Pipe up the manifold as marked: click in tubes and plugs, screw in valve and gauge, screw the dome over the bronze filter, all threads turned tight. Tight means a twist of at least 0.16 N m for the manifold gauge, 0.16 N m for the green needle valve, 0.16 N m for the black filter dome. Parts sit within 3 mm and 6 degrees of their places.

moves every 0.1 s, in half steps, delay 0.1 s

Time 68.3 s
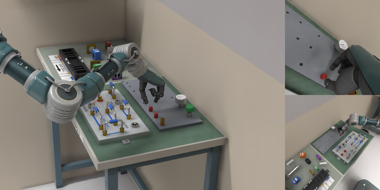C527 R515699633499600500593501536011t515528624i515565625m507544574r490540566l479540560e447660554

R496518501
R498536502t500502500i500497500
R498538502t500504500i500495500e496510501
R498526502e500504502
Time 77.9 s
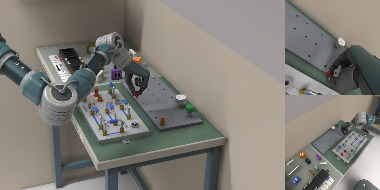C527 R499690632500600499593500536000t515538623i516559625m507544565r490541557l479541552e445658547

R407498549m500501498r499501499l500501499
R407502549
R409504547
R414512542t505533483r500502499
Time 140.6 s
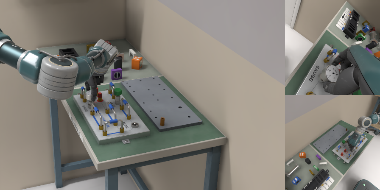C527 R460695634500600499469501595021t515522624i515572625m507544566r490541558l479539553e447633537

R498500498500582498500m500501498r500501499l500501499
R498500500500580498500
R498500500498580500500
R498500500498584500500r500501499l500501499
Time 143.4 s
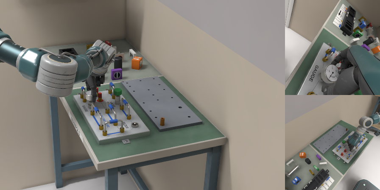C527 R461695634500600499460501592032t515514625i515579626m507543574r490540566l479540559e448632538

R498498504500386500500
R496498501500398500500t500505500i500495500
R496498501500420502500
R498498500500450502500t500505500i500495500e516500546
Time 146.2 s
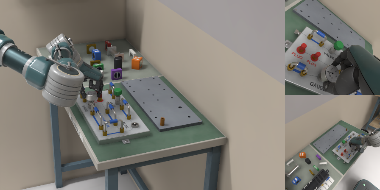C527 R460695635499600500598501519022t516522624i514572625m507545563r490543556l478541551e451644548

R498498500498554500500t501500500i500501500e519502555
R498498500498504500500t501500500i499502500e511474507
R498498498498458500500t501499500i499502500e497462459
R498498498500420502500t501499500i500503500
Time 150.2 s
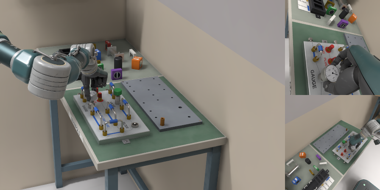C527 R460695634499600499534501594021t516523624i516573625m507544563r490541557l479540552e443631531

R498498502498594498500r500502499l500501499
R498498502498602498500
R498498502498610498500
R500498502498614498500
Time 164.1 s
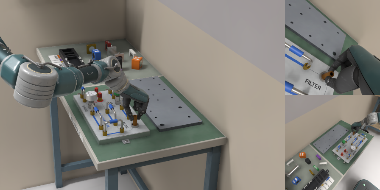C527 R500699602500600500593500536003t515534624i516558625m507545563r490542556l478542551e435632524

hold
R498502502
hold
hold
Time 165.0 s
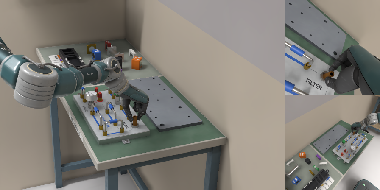C527 R500700602500600500593500536005t515533624i516559626m507545563r490542556l478542551e436632524

R497442512t500501500i500499500
R491432539t500498500i499502500
R487440571500496500500t500492500i499509500m500499504r500500503l500498503
R484462597500488500500t500486500i499515500r500499504e548498552
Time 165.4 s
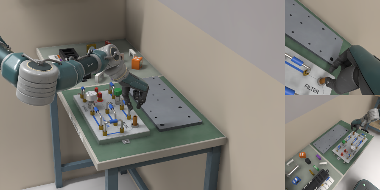C527 R499689608501600500593499536007t515531624i515561626m507545563r490542556l478542551e437631524

R483482605498484500500t500487500i500515500m499499507r500497504l501498506
R482496609500482500500m499500505r500499505l501500504
R480500608500480500500m500500506l500500502
R480500608500480500500r500501503l500500502
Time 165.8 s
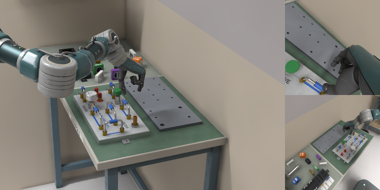C527 R496685630500600500588500547029t515517624i515577626m506544570r490540562l479540557e447632537

R482498609500480500500m500500503r500500502e541504578
R482498609500480500500r500500502
R480498608500480500500l500500501
R480500608502480500500
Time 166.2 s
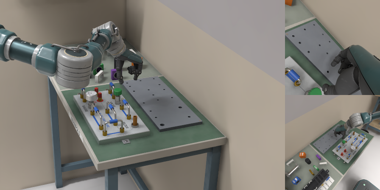C527 R493685652500600499581501559030t515516624i515577626m506544574r490541565l478540558e456633554

R483500607502480500500
R481500606500480498500l501500501e517502589
R480498608500480498500e513500592
R480498608500480500500e508498596
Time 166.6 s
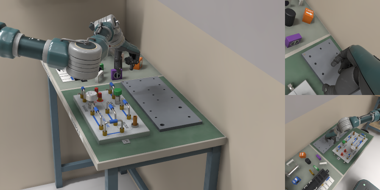C527 R490686675500600499571500570030t515516624i515577626m506544574r490541565l479540559e461635572

R482500609500480500500
R482500609502480500500
R481500606502480500500
R481500606502480500500
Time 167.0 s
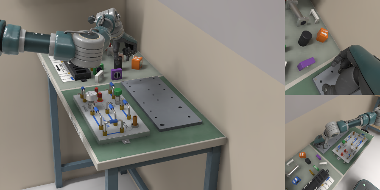C527 R486686697499600499560501580030t515516624i515577626m506544574r490541566l479540560e461635593

R480498608500482498500e475498606
R480500608500486498500e466496611
R481504604500490498500e456498607
R486514583e456506591
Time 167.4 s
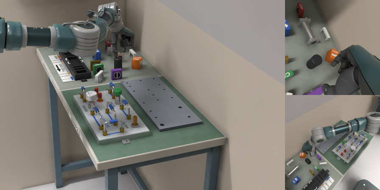C527 R483686720500600499550501587030t515516624i515577626m506544574r490541566l479540560e456635615

R489522559502498500500e461510568
R494516530
hold
hold
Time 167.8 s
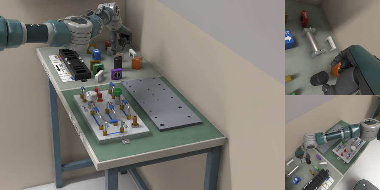C527 R481689731499600499548501588030t515516624i515578626m506544574r490541566l479540560e449636629

hold
hold
hold
R498500498
hold
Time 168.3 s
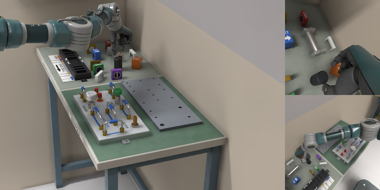C527 R481689731499600500548501588030t515516624i515578626m506544574r490541566l479540560e449636629

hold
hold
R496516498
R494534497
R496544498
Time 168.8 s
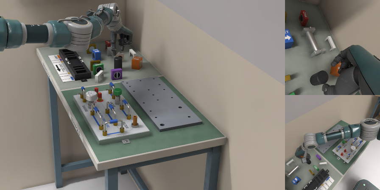C527 R481690731499600500548501588030t515516624i515578626m506544574r490541566l479540560e449637629

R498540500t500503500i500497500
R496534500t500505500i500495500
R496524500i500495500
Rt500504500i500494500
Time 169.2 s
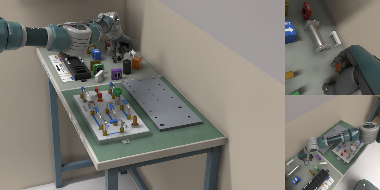C527 R481699730499600499548501588026t515519624i515575626m506544574r490541566l479540560e447641630

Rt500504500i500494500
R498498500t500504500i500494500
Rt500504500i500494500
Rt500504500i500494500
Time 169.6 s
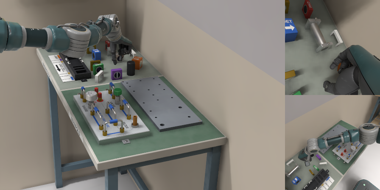C527 R481701730499600500548501588018t515524624i515568626m506544574r490541566l479540560e447642630

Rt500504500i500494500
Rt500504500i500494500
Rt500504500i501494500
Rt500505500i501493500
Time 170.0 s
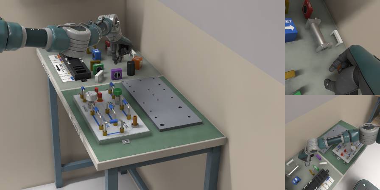C527 R481701731499600500548501588009t515528624i516560626m506544574r490541566l479540560e447642630

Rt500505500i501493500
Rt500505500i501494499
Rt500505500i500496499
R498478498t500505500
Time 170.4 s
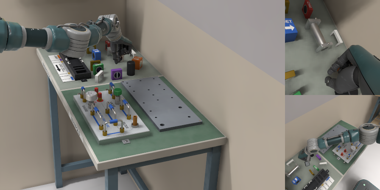C527 R481701731499600500548501588000t515534624i517552626m506544574r490541566l479540560e447642630

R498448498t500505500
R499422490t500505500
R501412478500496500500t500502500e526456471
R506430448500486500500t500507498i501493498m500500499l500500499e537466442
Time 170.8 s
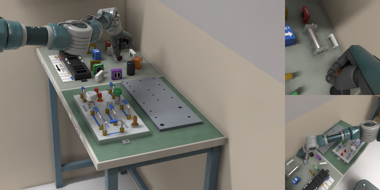C527 R481692730500600500548500588000t515539625i517552626m506544574r490541566l479540560e449638628

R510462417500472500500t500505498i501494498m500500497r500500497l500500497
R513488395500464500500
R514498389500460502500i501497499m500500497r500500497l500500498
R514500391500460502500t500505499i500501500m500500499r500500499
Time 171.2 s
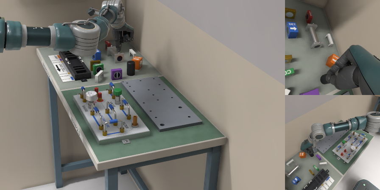C527 R484682715500600500533500594000t515538625i517549625m506544572r490541563l479540557e457635611

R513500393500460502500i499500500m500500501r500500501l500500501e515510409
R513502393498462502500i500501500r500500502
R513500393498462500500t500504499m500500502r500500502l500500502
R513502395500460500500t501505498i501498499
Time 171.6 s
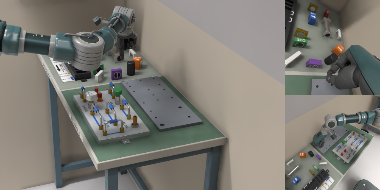C527 R487682692500600500506500600000t515539625i517550625m506544572r490541563l479540557e461637591

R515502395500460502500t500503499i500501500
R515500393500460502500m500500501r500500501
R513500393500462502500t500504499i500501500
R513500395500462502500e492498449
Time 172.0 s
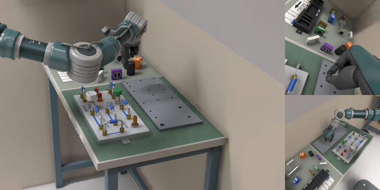C527 R490682670500600500478500597000t515538625i517550625m506544573r490541565l478540559e460640576

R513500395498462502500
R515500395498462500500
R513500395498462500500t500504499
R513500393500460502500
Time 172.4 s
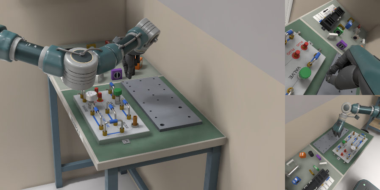C527 R494682648500600500452500588000t515538625i518549625m506544573r490541565l478540559e458640565

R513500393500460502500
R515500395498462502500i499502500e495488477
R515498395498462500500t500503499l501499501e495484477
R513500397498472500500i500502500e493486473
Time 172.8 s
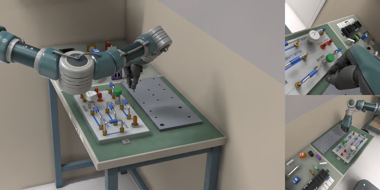C527 R497682625500600500429500571000t515538625i517550625m506544573r490541565l478540559e456638558

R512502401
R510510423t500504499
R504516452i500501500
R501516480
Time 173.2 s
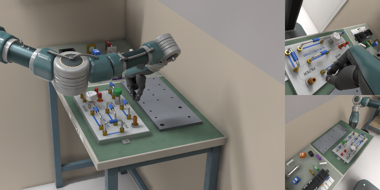C527 R500682605500600500421500562000t515538625i517550625m506544573r490541565l479539560e454637550

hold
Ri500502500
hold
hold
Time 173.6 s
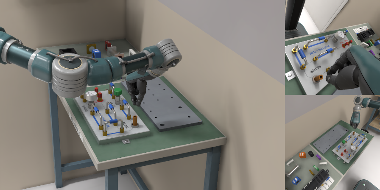C527 R501685602500600499421500562000t514538625i518550625m506544573r490541565l479539560e453637550

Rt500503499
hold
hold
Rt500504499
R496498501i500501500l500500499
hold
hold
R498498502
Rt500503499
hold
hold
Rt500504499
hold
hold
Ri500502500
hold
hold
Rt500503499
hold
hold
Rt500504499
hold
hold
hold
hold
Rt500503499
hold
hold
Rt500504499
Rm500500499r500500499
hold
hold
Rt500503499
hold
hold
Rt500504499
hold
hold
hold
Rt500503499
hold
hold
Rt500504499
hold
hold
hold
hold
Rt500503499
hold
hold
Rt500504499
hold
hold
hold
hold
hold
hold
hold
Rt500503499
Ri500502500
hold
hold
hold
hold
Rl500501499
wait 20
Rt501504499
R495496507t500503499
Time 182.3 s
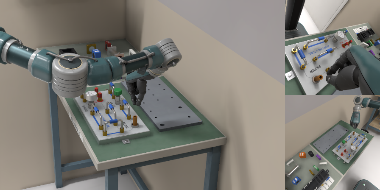C527 R501684602500600499421500562000t514538625i518550625m506544573r490540564l479540558e453637550

R494488530t500496500i499510502l500500501
R495480556t500483500i498523502m500500501r500500501
R494484578500504500500t500476499i497532501m500500502r500500502l500500501
R493490586500512500500t500481499i498521498e517500542
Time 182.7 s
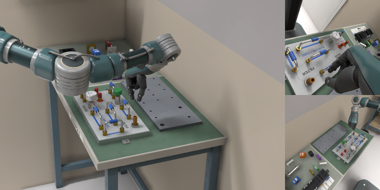C527 R500682610500600499421500562011t514528625i517564628m506544573r490540565l479540558e455637553

R494496582500524500500i499510498l500499501e510500530
R495498574500534498500t501498500
R493500570500538498500i500500499
R493500570500538500500i500499500
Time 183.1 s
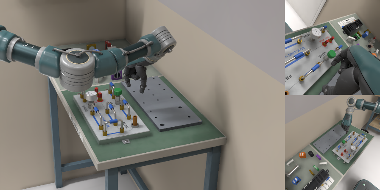C527 R500681627500600499434501576033t515514624i515580626m506544574r490540566l478539560e457637559

R493500572500538500500
R493500572500536498500
R493498572502536498500t500501500i500499500
R495498572502538498500e504500517
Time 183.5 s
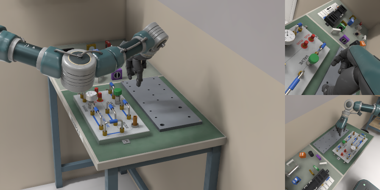C527 R499682641499600499457501590032t515515624i515579626m506544574r490540566l478539560e458639562

R495498572500538498500i500499500e505498521
R493498572500538498500e507496523
R493500572500538500500
R493500572500538500500
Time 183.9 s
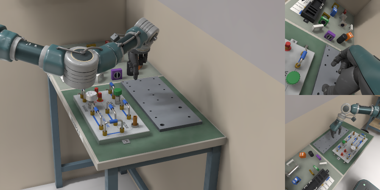C527 R498682656500600499483501599031t515515624i515578626m506544574r490540566l478539560e459639566

R493500570500538498500
R493498570500538498500
R493498572500538498500
R495498572500538498500
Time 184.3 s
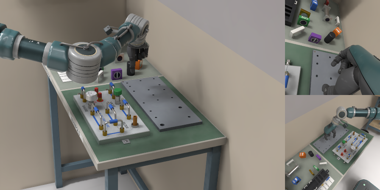C527 R498682671499600499511501599031t515515624i515578626m506544574r490540566l478539560e460638573

R495500572500538498500
R493500572500538500500e505484559
R493500572500538500500
R495498570500538498500
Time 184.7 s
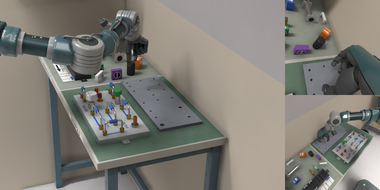C527 R497682686499600499537501593031t515516624i515578626m506544574r490540566l478539560e461636585

R493500570500538498500
R493498570500538498500
R493498572500538498500
R493502574500538500500
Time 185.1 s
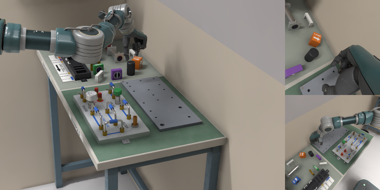C527 R496682701500600499561501579031t515516624i515578626m506544574r490540566l478539560e461634599

R495508576500530500500
R495518576500520498500
R494532562500510498500
R493540541
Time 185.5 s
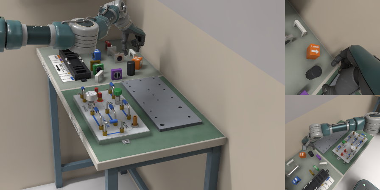C527 R496685717499600499575501566031t515516624i515578626m506544574r490540566l478539560e455634618

R496526518
R498508504
hold
hold
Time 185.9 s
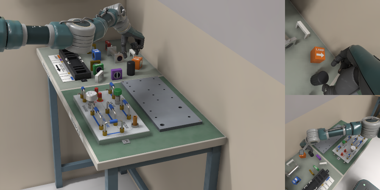C527 R495689720500600499575501566031t515516624i515578626m506544574r490540566l478539560e451636625

hold
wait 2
R498500498
hold
hold
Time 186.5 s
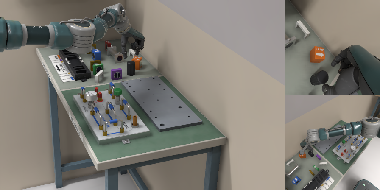C527 R495689720500600499575501566031t515516624i515578626m506544574r490540566l478539560e452636624

hold
R496516500
R496534500e493512505
R496544500
R498540498t500502500i500497500
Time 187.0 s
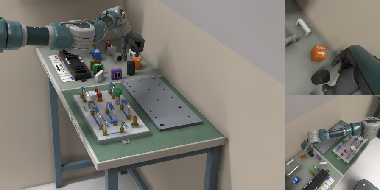C527 R495693720499600499575501566031t515516624i515578626m506544574r490540566l478539560e451638625

R496534500t500505500i500495500
R496524500i500495500
R498512500t500504500i500495500
Rt500503500i500495500
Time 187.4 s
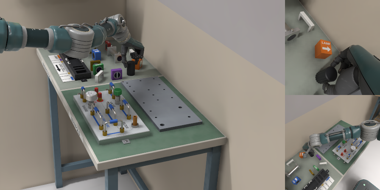C527 R495700720500600499575501566025t515519624i515574626m506544574r490540566l478539560e450641625

Rt500503500i500494500
Rt500503501i500494500
R496498500t500499500i500498499
Rt500506499i500493498m500500499r500500499l501500499
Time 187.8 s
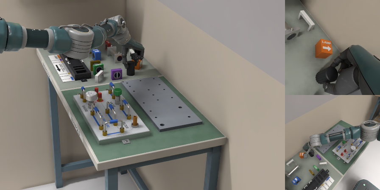C527 R495701720500600499575501566020t515522624i515569626m506544574r490540566l478539560e450642625

R496494500t501514497i502487497m500500497r500500497l501500497
R498468500t501518496i502484496
R498438498m500500497r500500497l501500497
R499418490500498500500t501518496i502483495m500500497r500500497
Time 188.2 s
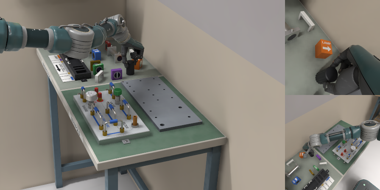C527 R495699720500600499575501566018t515523624i516567625m506544572r490540564l479539557e450641625

R499416478500492500500m500500497l501500498e524460471
R500438454500478500500m500500497r500500497l500500498e532472439
R501470432500466500500e535492416
R502490418500462500500m500500497r499500497l500501498
